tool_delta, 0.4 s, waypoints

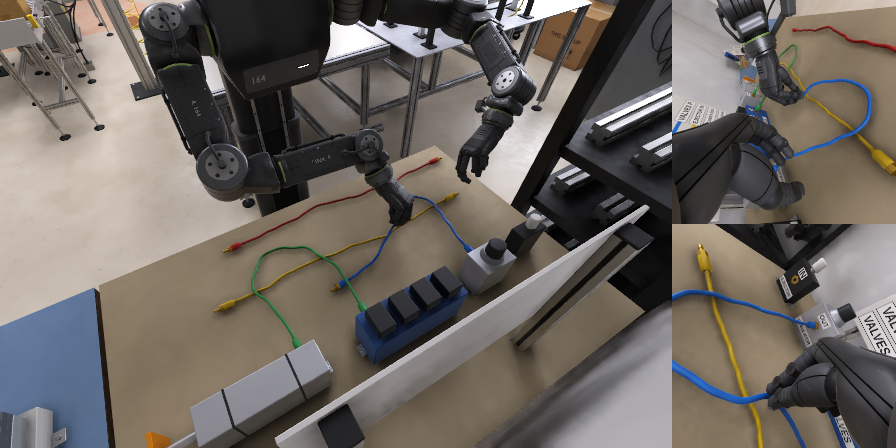R 123 615 524, -6 98 -18, 89 -3 -46, 0, tips 12 32 106, 21 41 105, 8 44 106, -8 35 48, -18 35 43. L 302 537 591, 13 94 -30, 86 5 51, 26, tips 12 -20 104, 20 -58 105, 5 -58 105, -8 -34 55, -18 -33 50. Base. Camera 1505, -3 77 64, 100 4 0

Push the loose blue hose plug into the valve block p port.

R529551449499499500500t502529489i496492497m497489494r499501499l500499500 L500500500500500500499t501500500i500499500m500500500l500500500 B499499500
